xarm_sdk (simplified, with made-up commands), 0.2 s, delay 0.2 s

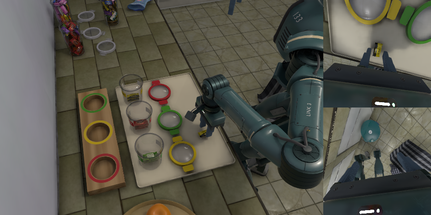R 371 -190 194, 0 0 -100, 0 -100 0, 110. L 257 372 37, 0 1 -100, 77 -64 -1, 33. Base. Camera 146 897 772, 31 -56 -77, -88 -48 0
right.set_servo_cartesian([370.8, -189.8, 193.6, -180.0, 0.0, 0.0])
right.set_gripper_position(850)
left.set_servo_cartesian([257.0, 372.3, 36.7, -179.6, -0.1, 50.2])
left.set_gripper_position(259)
base.move(0.0, 0.0, 0.0)

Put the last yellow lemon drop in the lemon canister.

right.set_servo_cartesian([370.9, -189.7, 193.6, -180.0, 0.0, 0.0])
left.set_servo_cartesian([255.9, 372.9, 18.8, -179.4, 0.3, 54.5])
left.set_gripper_position(271)
base.move(0.0, -0.1, 0.0)
